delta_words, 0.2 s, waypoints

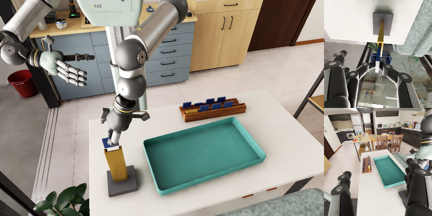R -277 403 642, 96 26 6, 7 -2 -100, 126, tips 0 -75 145, 23 74 147, 0 74 147, -23 74 147. L -171 537 420, -40 92 -4, 22 6 -97, 1, tips 0 9 144, 23 -78 145, 0 -10 146, -23 -78 145. Camera 843, 0 69 73, 100 0 0

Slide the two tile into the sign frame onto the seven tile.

R right 0 tipaway 0 L down 4 tipaway 1 cw 1 close 1t500476485i500500500m500538473r500500500
